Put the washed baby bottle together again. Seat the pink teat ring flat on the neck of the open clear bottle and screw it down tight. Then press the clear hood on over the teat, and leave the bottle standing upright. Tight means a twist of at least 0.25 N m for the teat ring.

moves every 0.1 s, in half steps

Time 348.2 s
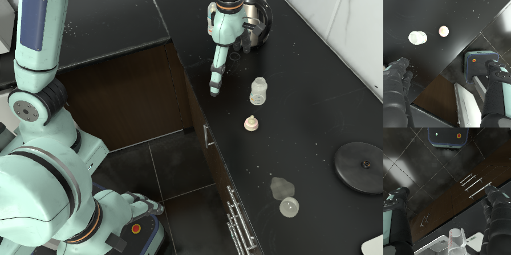C555 R457629276500600500547500588152t500408677i515590678m485590678e370549261 L513634394500600500453500412152t500592677i515409678m485409678e426552403

hold
R501502506502502500500t500504500i500497500m500497500 L502502500500498500500t500496500i500504500m500504500
R505506513506506501500t500507500i500493500m500493500 L504506499500494500500t500493500i500508500m500508500
R511510524510510500500t500509500i500490500m500490500 L505512497500488500500t500490500i500510500m500510500
R515514534515516501500t500510500i500490500m500490500 L507516496500484500500t500490500i500510500m500510500
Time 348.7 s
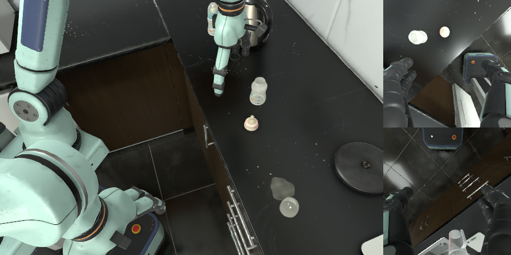C555 R459631280500600505552496585141t500417677i515581679m485581679e372550261 L514636393500600500459500409140t500583677i515420678m485420678e427553403

R517520546520522500500t500509499i500490499m500490499 L511520496500480500500t500491500i500510500m500510500
R523526555524524499500t500507499i500490499m500490499 L515524495500476500500t500493500i500510500m500510500
R524528558527526501500t500506500i500490500m500490500 L517528493500472500500t500494500i500510500m500510500
R525528562529528500500t500506500i500490500m500490500 L517532493500468500500t500494500i500510500m500510500
R525528562529530500500t500507500i500489500m500489500 L517532493500468498500t500493500i500511500m500511500
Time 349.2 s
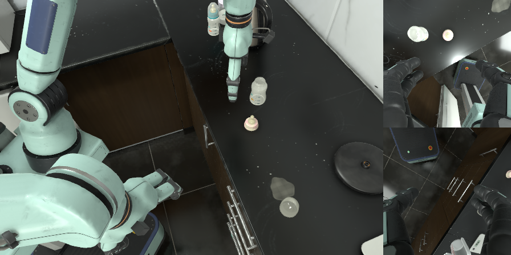C555 R465638296503596527570479568113t500429677i515564678m485564678e377553260 L518644392499600500483500401113t500571677i515436678m485436678e432555401

R525528562529528500500t500508500i500489500m500489500 L517532493500468498500t500493500i500511500m500511500
R525528562529528500500t500508500i500489500m500489500 L517532493500468500500t500492500i500511500m500511500
R525528562528530498500t500508500i500489500m500489500 L517532495500468500500t500492500i500511500m500511500
R525528562528530498500t500509500i500495500m500495500 L517532495500468500500t500491500i500511500m500511500
R523530563528528498500t500509500i500496500m500496500 L515530495500468498500t500491500i500505500m500505500
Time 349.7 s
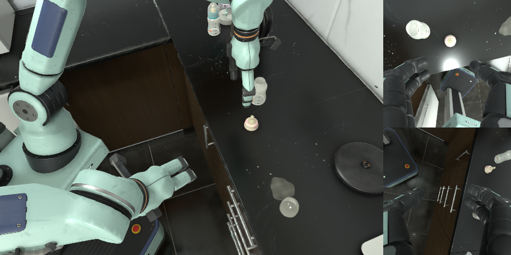C555 R472645313512587548585466540086t500442677i515550678m485550678e382556259 L523652390499600500513500401083t500558677i515452678m485452678e438559399

R523530563529528500500t500509500 L517532493500468498500t500491500i500505500m500505500
R523530565529528500500t500500501i500496500m500496500 L517534493500468500500t500492500i500504500m500504500
R523530565528530498500t500510499i500489499m500489499 L515534493500468500500t500491500
R523530563528530498500t500503500i500499500m500499500 L515532493502468500500t500497499i500504499m500504499
R523528563528530498500t500506499i500498500m500498500 L515532493502468500500t500488498i500511498m500511498
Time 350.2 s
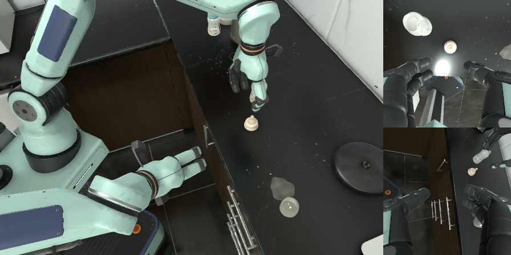C555 R479653331526573563592461508070t500452677i515544678m485544678e387561257 L527661388499600500542501409066t500547677i515458678m485458678e443563396

R523530563528528498500t500499500i500505500m500505500 L517532495500468498500t500498500i500501500m500501500
R523530565528528498500 L515534495500468498500i500497501m500497501
R523530565529530500500i500503500m500503500 L513532495500468498500
R520528559527528501500 L509530496500474500500t500501500
R518526551524524499500 L507524496500478500500
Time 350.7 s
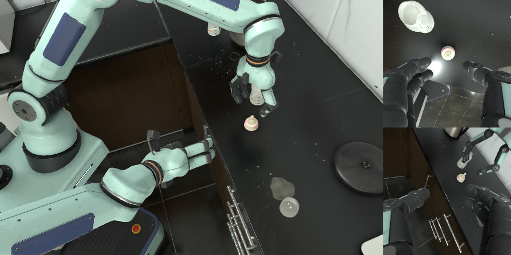C555 R485660348542558570590464475074t500451676i515548678m485548678e397572251 L531670387500600500565500424065t500545677i515457678m485457678e448567393

R516522548520522498500 L505520497500482500500
R515522546520520498500 L505516497500484500500
R515520546520520500500 L504514499500486498500
R517520546520522500500 L504514499500488498500
R518520549522522498500e549638480 L502514498500488500500
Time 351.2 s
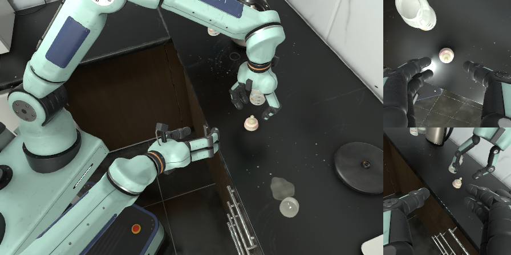C555 R490666360555546570583471453074t500451676i515548678m485548678e410600239 L532674387500600500575500434065t500545677i515457678m485457678e450569392

R519520553524524497500e545632499 L500512500500490500500
R522524559526526499500e544626524 L500510500500492500500
R523526565526528499500e541620543 L500508500500492500500
R521528565526528499500e536604558
R521526565526528499500e530594568 L500502500
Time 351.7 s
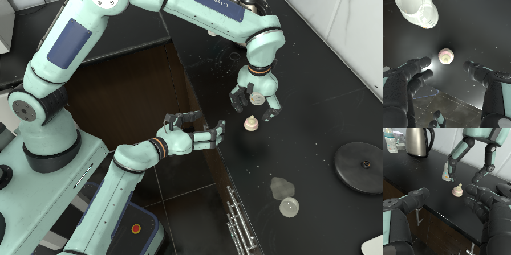C555 R496672376571531563569485430074t500451676i515548678m485548678e421629247 L532676387500600500579500439065t500545677i515457678m485457678e452570391

R518524562526526499500e522598571 Le498500500
R515522556522524498500
R513520544518520498500
R511516535514516499500
R509512525512512498500
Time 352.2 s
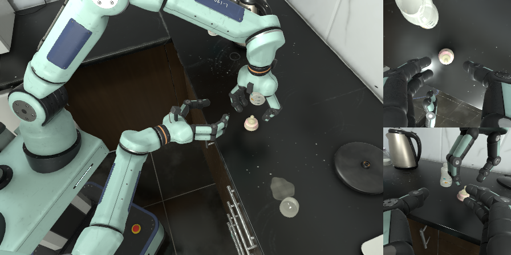C555 R501677388582521554555498417074t500451676i515548678m485548678e425649263 L532676387500600500579500438065t500545677i515457678m485457678e451570391

R506508519508508498500
R502504512504504499500
hold
hold
hold
L500502500i500501500m500501500
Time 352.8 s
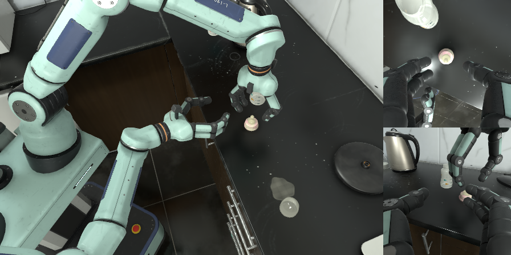C555 R501678390583519552553500415074t500451676i515548678m485548678e424654267 L532676387500600500579500438065t500545677i515457678m485457678e451570391

L500512500t500496500i500504500m500504500
L500526500t500496499i500503499m500503499e507510507
L500542502t500487497i500510498m500510498e514514507
L498552502t500498500i500502500m500502500e517518503
L500550502t500495500i500505500m500505500e516520501
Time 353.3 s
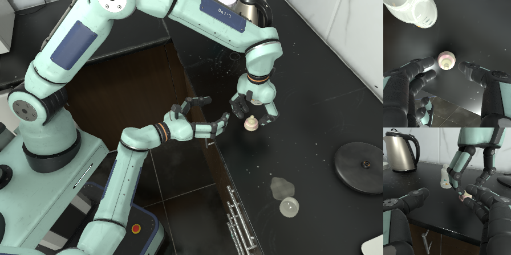C555 R501678390583519552553500415074t500451676i515548678m485548678e424654267 L532686387500600500579500438050t500537676i515464678m485464678e454573392

L500542500t500501502i500500501m500500501
L500532500t500497501i500504501m500504501
R500500500 L498522502t500496500i500504500m500504500
Lt500495500i500505500m500505500
L500502500t500495500i500505500m500505500
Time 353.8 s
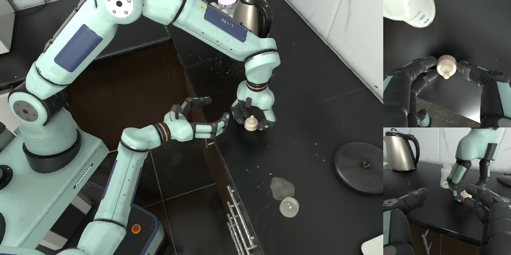C555 R501678390583519552553500415074t500451676i515548678m485548678e424654267 L532692387500600500579500438040t500532676i515469678m485469678e457576392

Lt500495500i500505500m500505500
Lt500495500i500505500m500505500
Lt500501500i500505500m500501500
Lt500490497i500508498m500508498
Lt500479492i500515495m500516495
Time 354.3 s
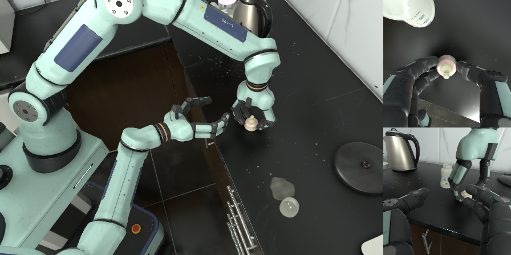C555 R501678390583519552553500415074t500451676i515548678m485548678e424654267 L532692387500600500579500438033t500529676i515474678m485473678e457576392

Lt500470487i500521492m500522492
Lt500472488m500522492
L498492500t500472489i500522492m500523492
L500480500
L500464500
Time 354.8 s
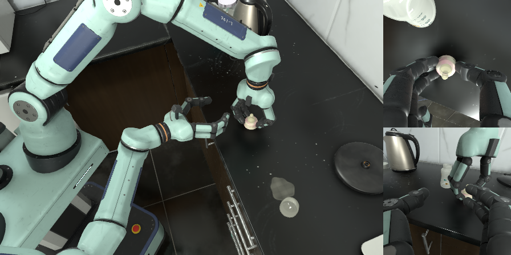C555 R501678390583519552553500415074t500451676i515548678m485548678e424654267 L532689387500600500579500438031t500527676i515474678m485473678e456575392

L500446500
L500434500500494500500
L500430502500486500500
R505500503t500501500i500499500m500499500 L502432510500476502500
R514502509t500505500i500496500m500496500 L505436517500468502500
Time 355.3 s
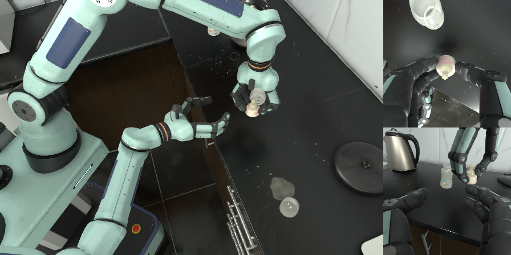C555 R502678390583519552553500415074t500451676i515547678m485547678e425654268 L533672389500600500586500449031t500527676i515474678m485473678e451569392

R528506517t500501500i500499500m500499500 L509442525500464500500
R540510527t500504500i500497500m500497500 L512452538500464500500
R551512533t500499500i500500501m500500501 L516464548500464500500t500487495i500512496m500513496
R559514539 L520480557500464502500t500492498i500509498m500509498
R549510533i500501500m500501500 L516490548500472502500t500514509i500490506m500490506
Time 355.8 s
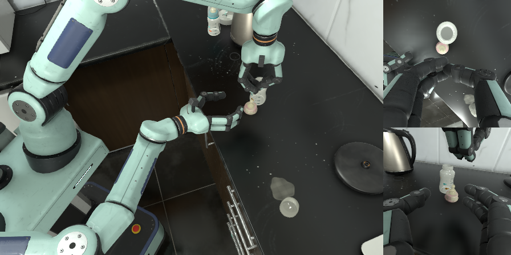C555 R515681398583519552553500415070t500453677i515546679m485546679e425653279 L537662400500600500598500480000t500503669i515493673m485493673e451569393

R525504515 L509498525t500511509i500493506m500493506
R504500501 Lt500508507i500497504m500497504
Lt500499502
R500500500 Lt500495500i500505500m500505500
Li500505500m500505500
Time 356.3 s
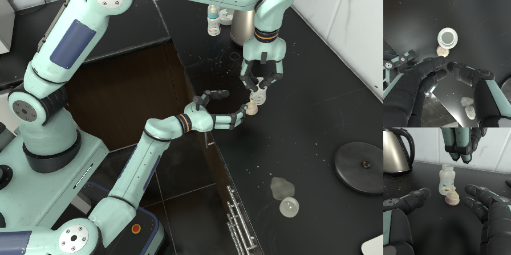C555 R517681400583519552553500415071t500453676i515546678m485546678e425652282 L537662402500600500599500483000t500510677i515490678m485489678e452571393

Lt500499500i500502500m500502500
Lt500488495i500509496m500509496
Lt500487494i500509496m500509496
R496498499 L498500500500502500500t500503498i500496499m500496499
R491498496 L496502503500504500500t500519501i500483501m500483501
